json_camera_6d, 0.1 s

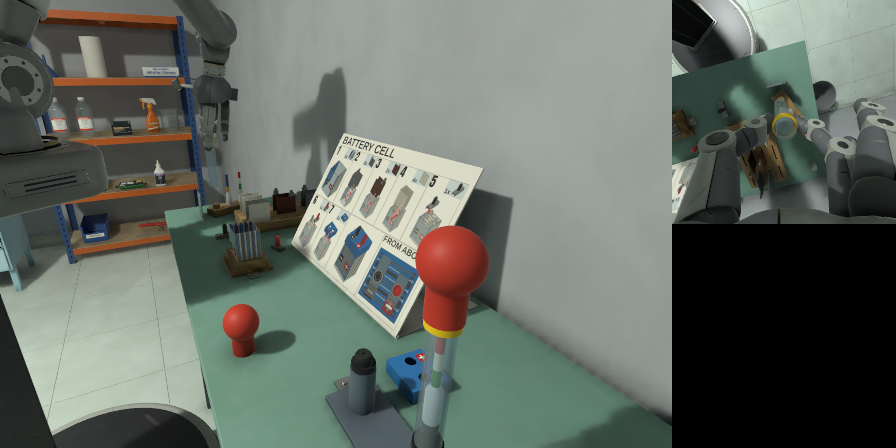R -354 -233 1072, -18 91 38, -16 -41 90, 18, tips 0 -22 175, 30 99 175, 0 19 178, -30 99 175. Base. Camera 400, 1 -93 -37
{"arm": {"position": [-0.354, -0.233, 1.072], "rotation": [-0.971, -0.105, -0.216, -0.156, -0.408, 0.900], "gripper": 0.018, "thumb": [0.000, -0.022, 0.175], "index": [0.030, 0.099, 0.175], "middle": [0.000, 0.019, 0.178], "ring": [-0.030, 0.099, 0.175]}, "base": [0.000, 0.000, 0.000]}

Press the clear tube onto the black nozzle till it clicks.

{"arm": {"position": [-0.346, -0.265, 1.044], "rotation": [-0.974, -0.111, -0.200, -0.139, -0.408, 0.902], "gripper": 0.003, "thumb": [0.000, 0.017, 0.153], "index": [0.030, 0.099, 0.175], "middle": [0.000, -0.039, 0.135], "ring": [-0.030, 0.099, 0.175]}, "base": [0.000, 0.000, 0.000]}
